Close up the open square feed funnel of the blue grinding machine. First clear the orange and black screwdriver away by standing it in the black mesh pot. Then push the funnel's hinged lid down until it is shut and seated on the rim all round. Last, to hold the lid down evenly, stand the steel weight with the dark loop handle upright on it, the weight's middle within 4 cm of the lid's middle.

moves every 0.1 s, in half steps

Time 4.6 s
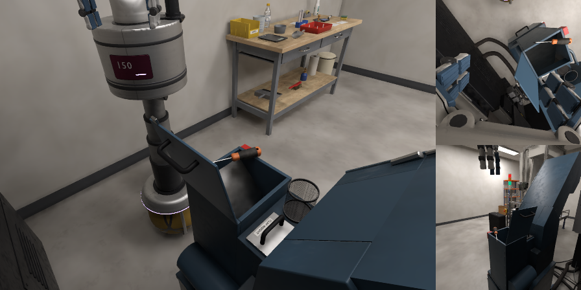C537 R448529402500600500600500495120e431426472

hold
R500504500
R500516500e500516500
R500532500e500532500
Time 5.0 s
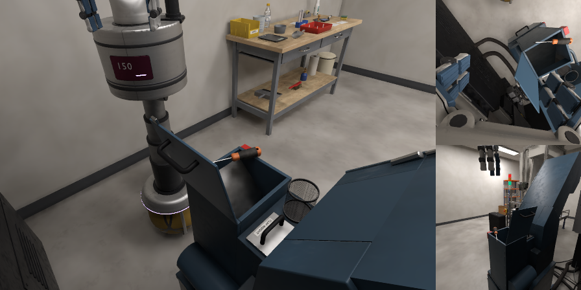C537 R448531402500600500600500495120e431427472

R500546500e500544500
R500554500e501546496
R500552500e501544498
R500544500e500542500
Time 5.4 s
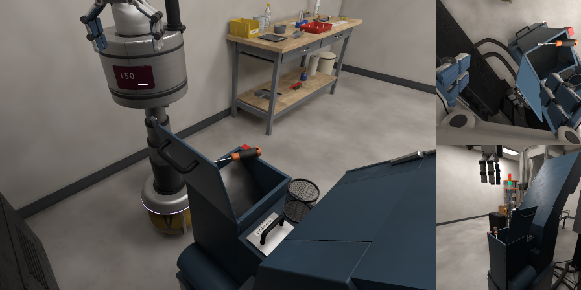C537 R448542402500600500600500495120e431436471

R500538500e501542502
R500542500e501544502
R500546500e500546500
R500546500e500546500
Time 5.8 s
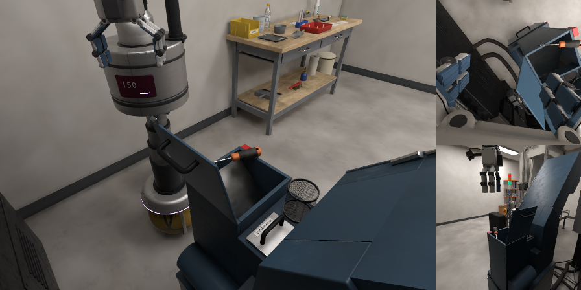C537 R448551402500600500600500495120e431445471

R500542500e500544500
R500534500e499540504
R500520500e499530504
hold
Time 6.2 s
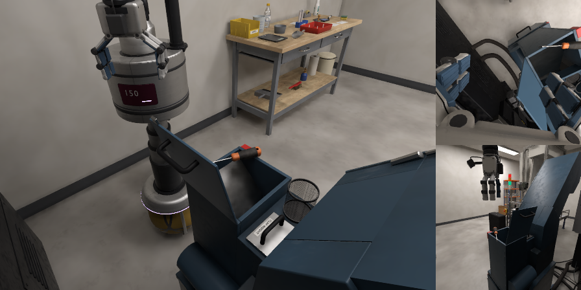C537 R448557402500600500600500495120e431454472

hold
hold
hold
hold
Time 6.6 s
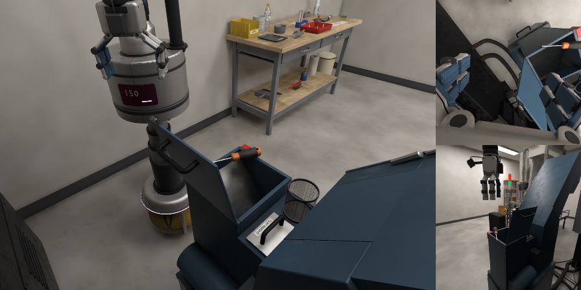C537 R448557402500600500600500495120e431454472

R522512505500490500460
R545522507500478500460
R567534511500468500460
R575538511500464500500
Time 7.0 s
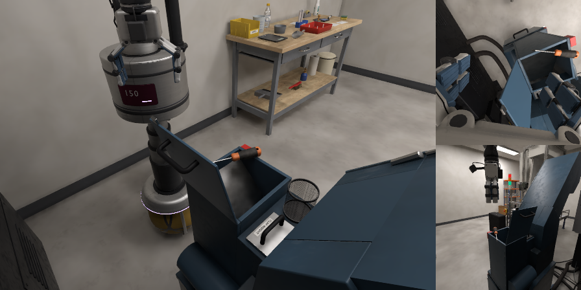C537 R458562403500600500599500511120e434455470

R576540513500462500500
R578538513499462498500
R578538514499462498460
R580540514499460498460
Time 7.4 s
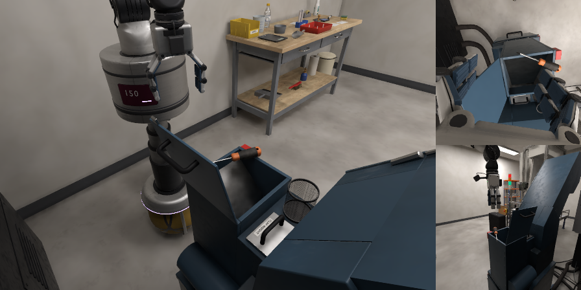C537 R474569406499600500593500538099e443459467

R578538513499460498460
R578538513499462498468
R578538513500462500500
R578540513500462500500
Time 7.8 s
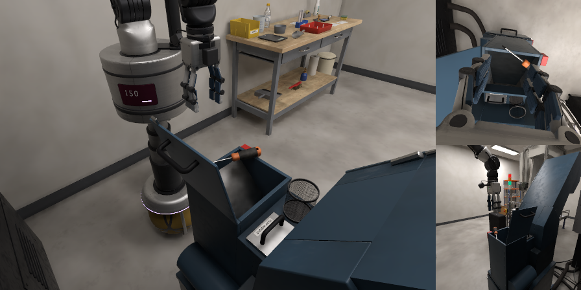C537 R490577409499600500578501562063e452464464

R580540512499462498500
R578538513499462498500
R576538513499462498500
R571540512500462500500
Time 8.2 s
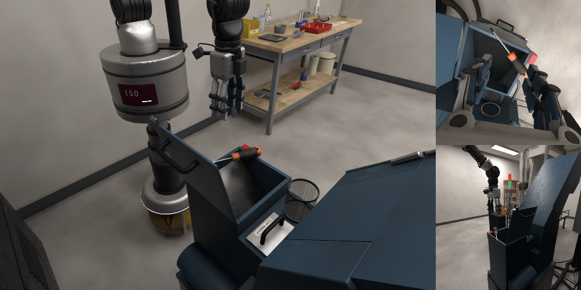C537 R506586411500600500558500581062e462472462

R558542509500460500500
R541544508499462498500
R526546505499462498500
R518546504499462498500
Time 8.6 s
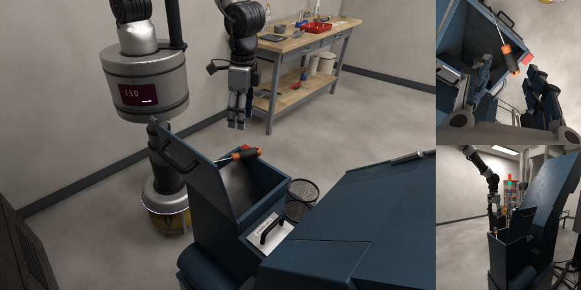C537 R514595412500600500534500594062e470479460

R517546502500462500500
R515546502500462500500
R515546502500462500500
R515546502499462498500
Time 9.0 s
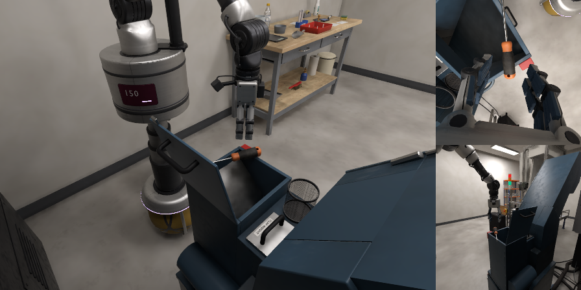C537 R517604413499600500507500600062e474486458

R515546502499462498500
R515544502500462500500
R513538503500468500500
R511530503500474500500
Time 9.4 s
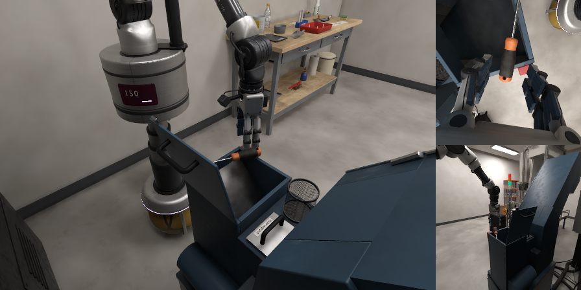C537 R520613413500600500482500598062e477493456

R506516500
hold
hold
R498500501500500500500
R500504500
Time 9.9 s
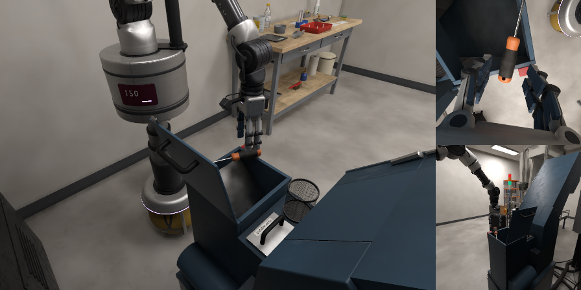C537 R521614413500600500478500598062e478494456

R500522500
R500540500500498500500
R500552500
R502552499499498498460
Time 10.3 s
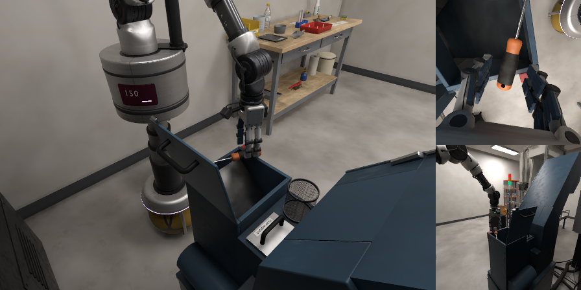C537 R521622413500600500477500597062e480499454

R500544500500500500460
R500530500500500500460
R502514499500500500460
R500504500499500498460
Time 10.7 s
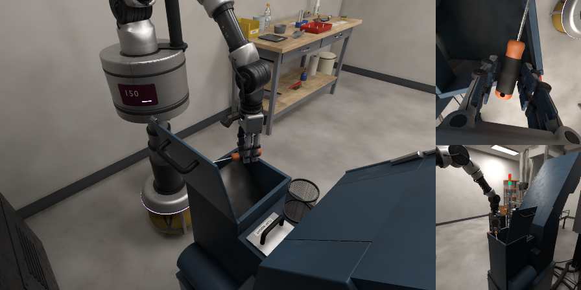C537 R521628413500600500477500597039e481504453

R500500500500500500460
R498500501500500500466
hold
hold
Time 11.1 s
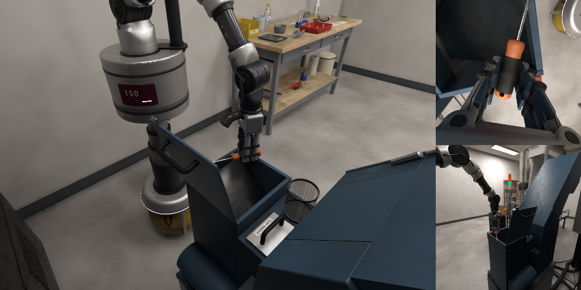C537 R521628413500600500477500597032e481504453

R503470497495508495500
R510442489489516489500
R520424474485522481500
R528430464484526479500
